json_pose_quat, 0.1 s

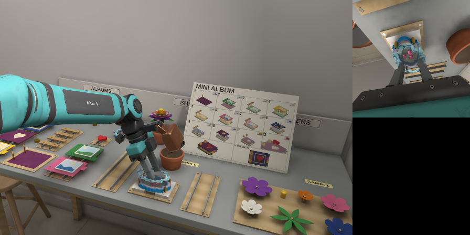R 433 -229 67, -9 -41 -91, 98 -21 0, 36. Camera -315 -360 595, 91 8 -40, 11 -99 5
{"arm": {"position": [0.433, -0.229, 0.067], "rotation": [0.137, 0.758, 0.615, -0.169], "gripper": 0.036}}

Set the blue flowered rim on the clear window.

{"arm": {"position": [0.428, -0.235, 0.065], "rotation": [0.136, 0.758, 0.615, -0.169], "gripper": 0.037}}
